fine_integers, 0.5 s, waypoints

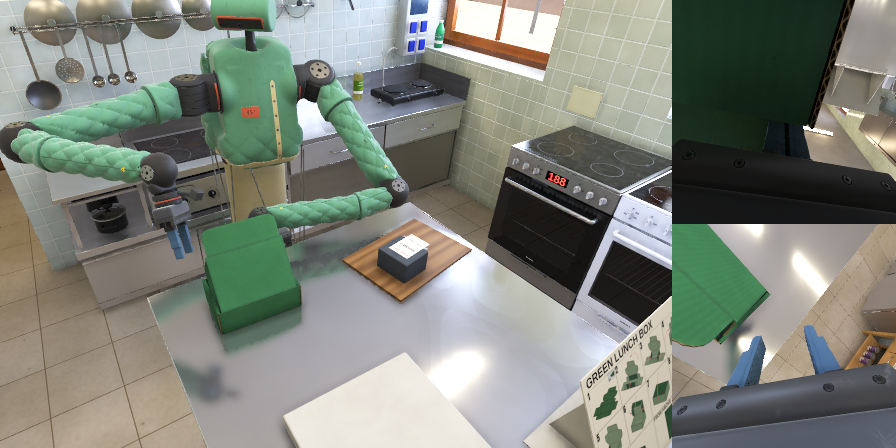R 772 -368 256, 46 8 -88, 83 -38 40, 48. L 726 -101 109, 99 9 -11, -9 100 3, 2. Base. Camera 1715 -339 938, -76 31 -57, 37 93 1
77230,-36831,25575,23675,16188,6430,4816,72634,-10083,10857,-558,16849,876,214,0,0,0

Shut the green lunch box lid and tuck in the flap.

76984,-25769,27470,20755,23501,74,4816,72650,-10023,10804,-567,16804,878,0,0,0,0
